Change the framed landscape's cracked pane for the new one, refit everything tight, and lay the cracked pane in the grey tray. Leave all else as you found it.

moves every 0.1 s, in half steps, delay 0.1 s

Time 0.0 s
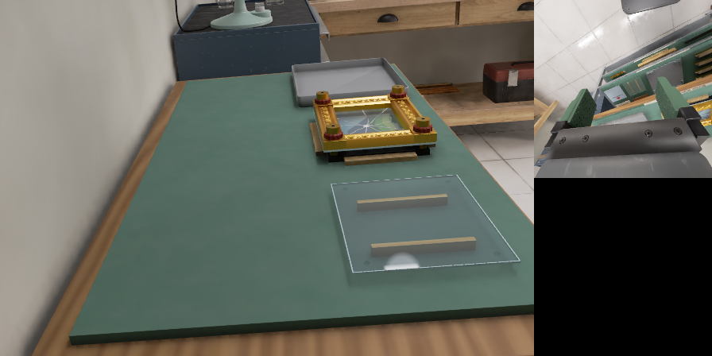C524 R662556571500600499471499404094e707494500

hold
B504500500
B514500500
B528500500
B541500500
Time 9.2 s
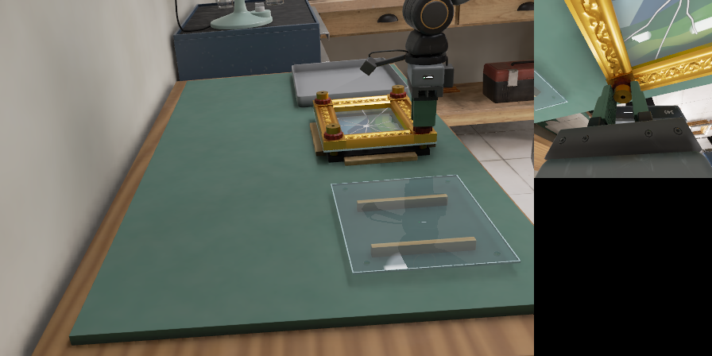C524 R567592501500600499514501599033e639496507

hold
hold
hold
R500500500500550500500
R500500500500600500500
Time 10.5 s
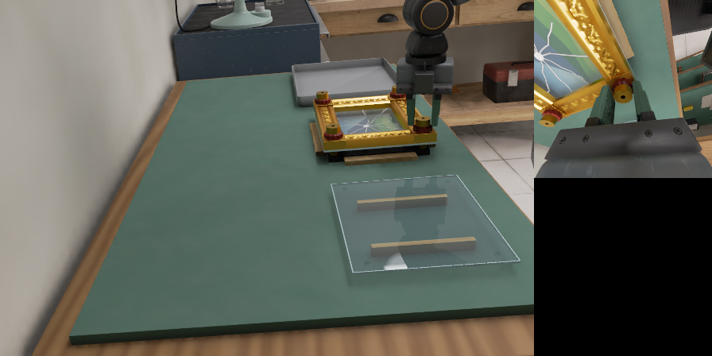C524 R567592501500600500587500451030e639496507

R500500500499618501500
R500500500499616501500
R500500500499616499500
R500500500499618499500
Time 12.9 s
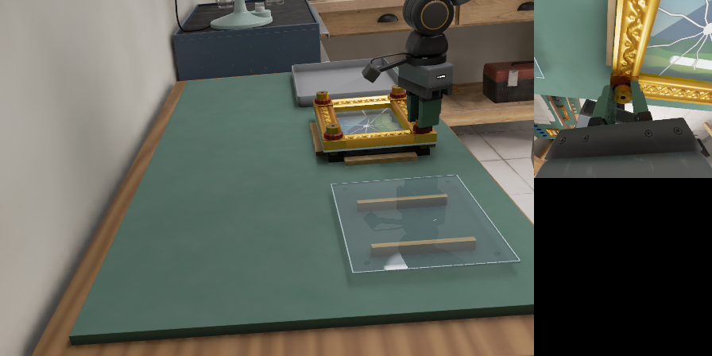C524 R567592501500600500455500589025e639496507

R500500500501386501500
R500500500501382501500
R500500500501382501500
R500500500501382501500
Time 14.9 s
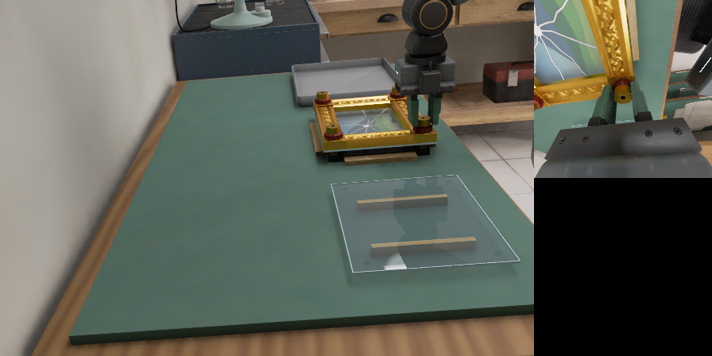C524 R568592501501600500594499533025e638496507

R500500500500382503500
R500500500500382503500
R500500500501382501500
R500500500501392501510
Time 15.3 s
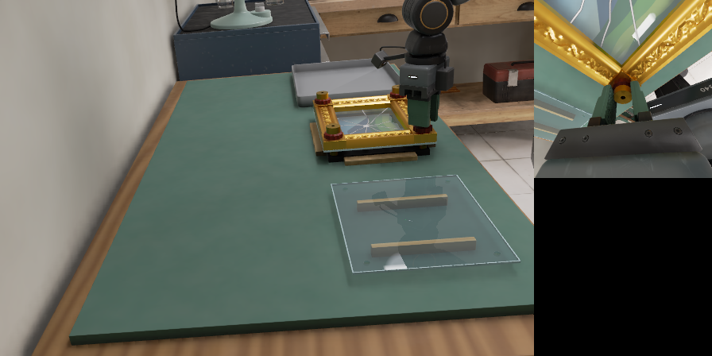C524 R567592501501600500534500594025e639496507

R500502500500432500505
R500502500500476500500
hold
hold
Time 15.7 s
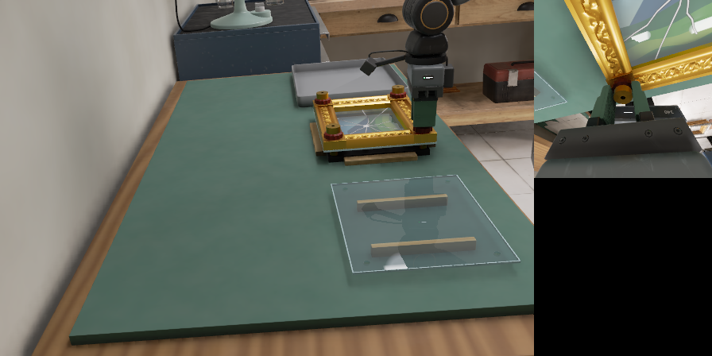C524 R567592501500600500514500599033e639496507

hold
hold
hold
R500498500500550500500
R500498500499600501500
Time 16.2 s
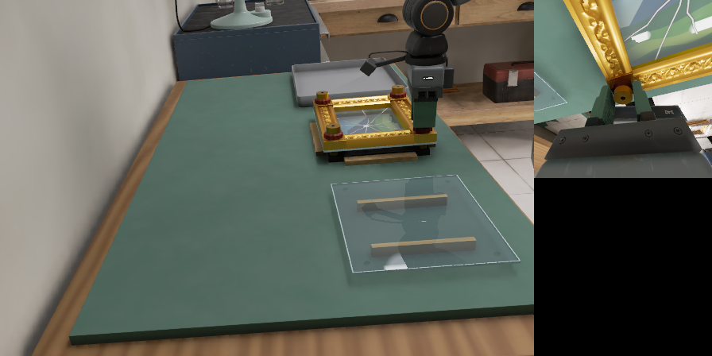C524 R567592501500600500529500596030e639496507

R500500500499616501500
R500500500499616499500
R500500500499618499500
R500500500500620500500
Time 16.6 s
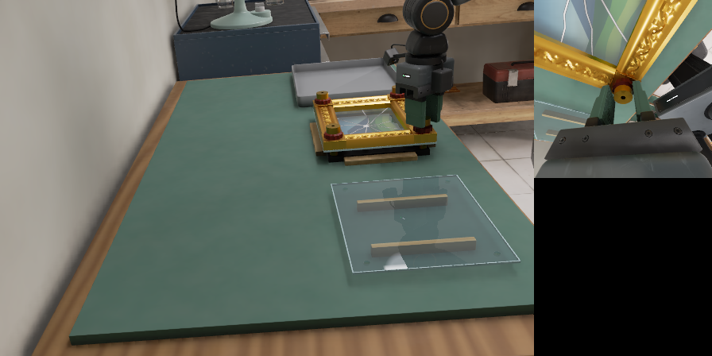C524 R567592501500600500596500527030e639496507

R500498500500620500500
R500498500500618500500
R500500500497618500500
R500500500497618500500
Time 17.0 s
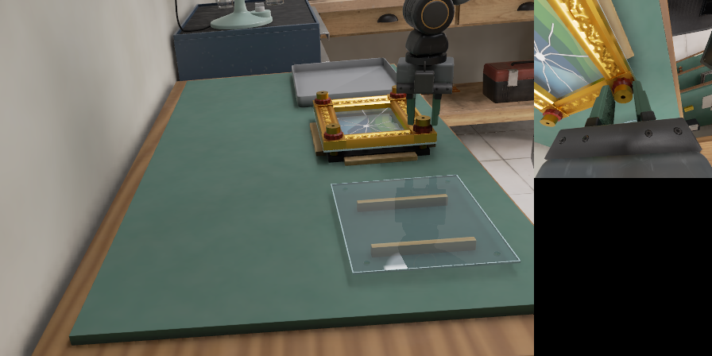C524 R567592501500600499587500451030e639496507

R500500500500618500500
R500500500500618500500
R500500500499618499500
R500498500497618500500
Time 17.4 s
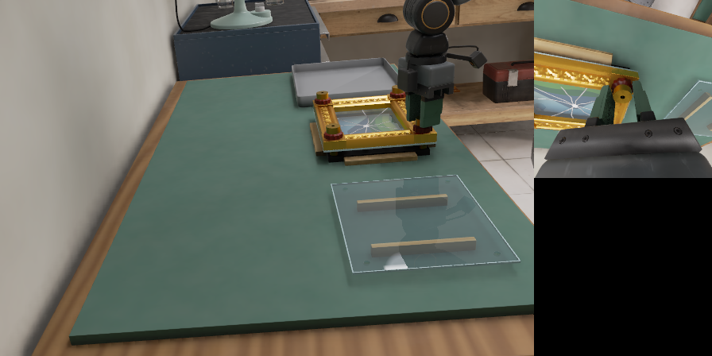C524 R567592501500600500516500401030e639496507

R500500500499618501500
R500500500500616500500
R500500500499618499500
R500500500499618499500
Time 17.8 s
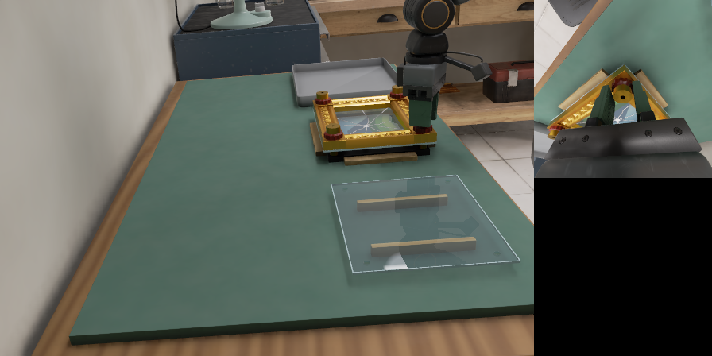C524 R567592501500600500433500426030e639496507

R500498500500618500500
R499498501499618501500
R500500500499616501500
R501500501499618499500
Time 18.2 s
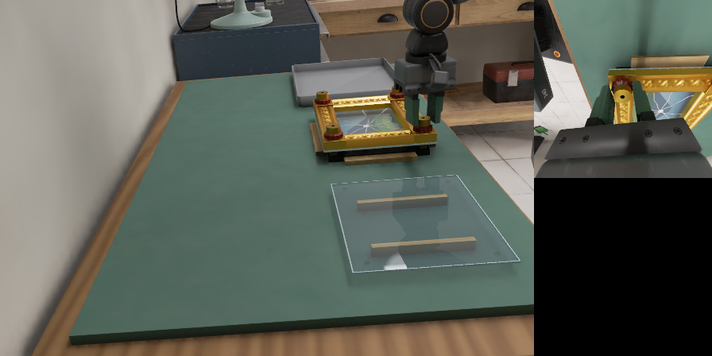C524 R567592501500600500400500507030e639496507

R500500500499616499500
R500500500500618500500
R500498500500618500500
R500498500499610501469
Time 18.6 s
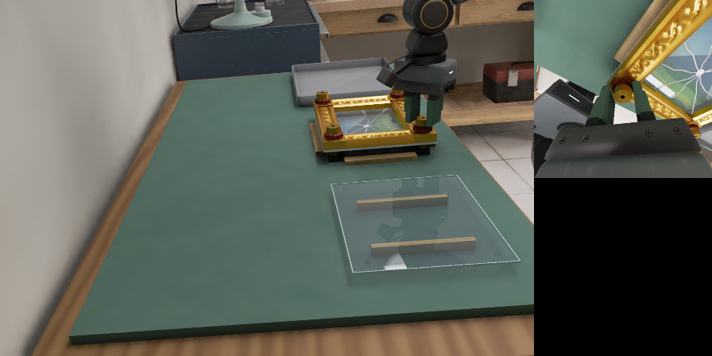C524 R567592501501600500442501582030e639496507

R500500500499568501500
R500500500500524500500
hold
hold
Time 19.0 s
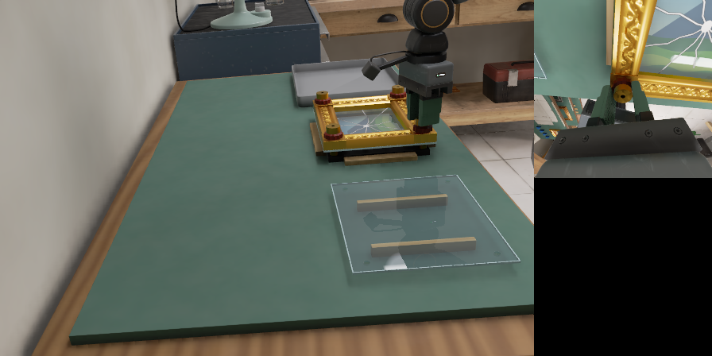C524 R567592501500600500470500595026e639496507

hold
R500500500500492500500
R500500500500450500500
R500500500500406500500
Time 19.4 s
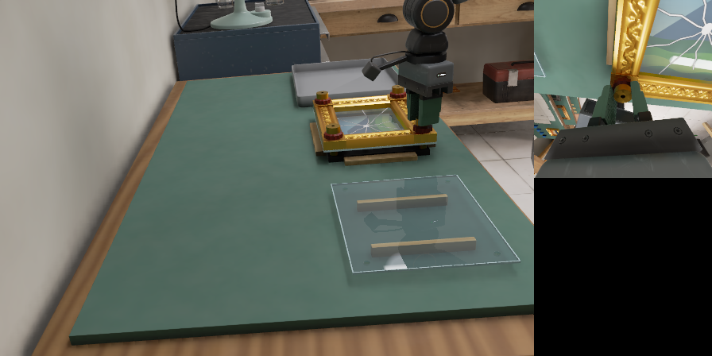C524 R567592501500600499455501589025e639496507

R500500500501386501500
R500500500501382501500
R500500500503382500500
R500500500501380501500
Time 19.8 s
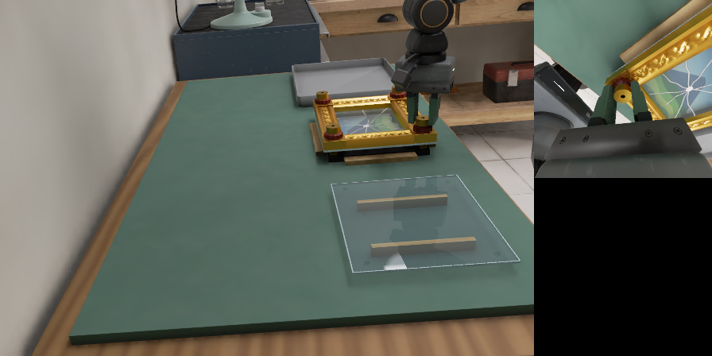C524 R567592501501600499403501523025e639496507

R499500501501380501500
R499500501501384501500
R499500501501382501500
R499500501501382501500
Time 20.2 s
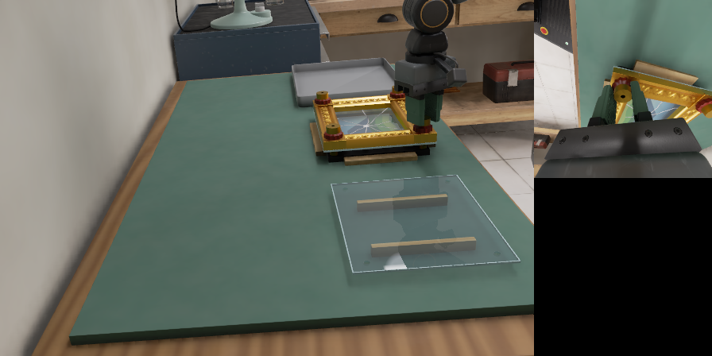C524 R568592501501600500422500437025e639496507

R499500501501384501500
R499500501501382501500
R499502501501382501500
R499502501501382501500
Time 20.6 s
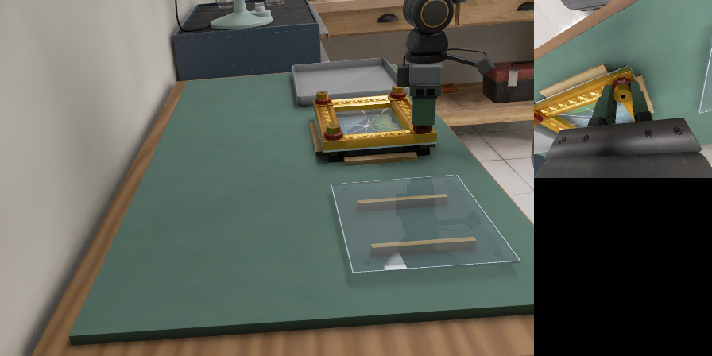C524 R568592501500600499501499400025e639496507

R499502501501382501500
R500502500501382501500
R500502500501382501500
R500502500501384501500
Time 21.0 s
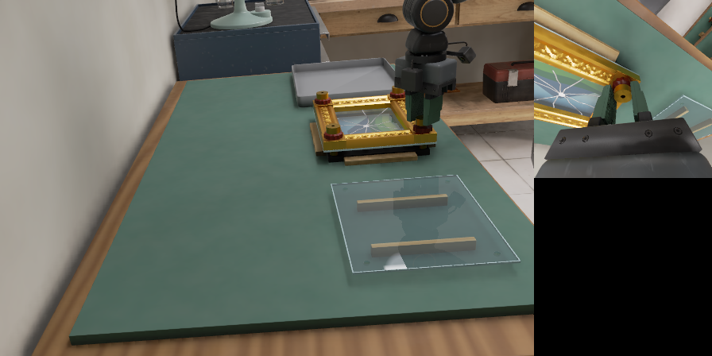C524 R568591501501600499578499438025e639496507

R500502500501382501500
R500502500503382503500
R500502500503382503500
R500502500501382501500
